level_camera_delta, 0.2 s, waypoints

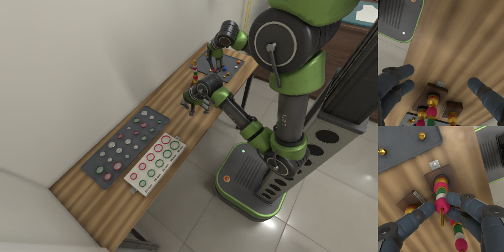R 84 661 811, 0 100 0, 59 0 -81, 14, tips 0 -16 145, 12 15 147, -12 15 147. L -20 693 574, 6 96 27, -97 0 24, 71, tips 0 45 145, 12 -43 146, -12 -43 147. Base. Camera 1629, -7 82 56, 100 8 0

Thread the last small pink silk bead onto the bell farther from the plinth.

R500507500500500500502t500498500i500502500m500501500 L500500500500500500501t500500500i500500500m500500500 B500500500
